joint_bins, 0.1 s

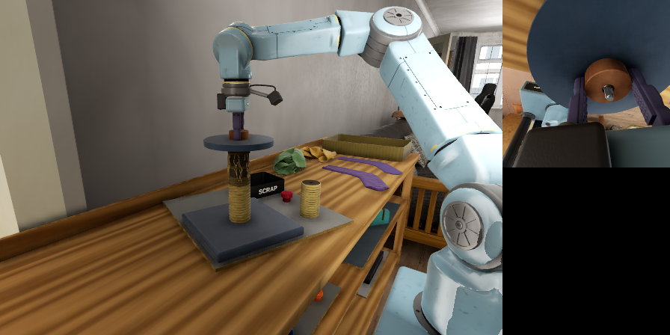R joints 49 45 84 94 -76 100 -23, 547 -11 265, 0 0 -100, 51 -86 0, 46. Torso joints 433. Camera 127 489 361, 58 -77 -26, -80 -60 0

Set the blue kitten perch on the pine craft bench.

128 126 128 126 129 130 126 129 128
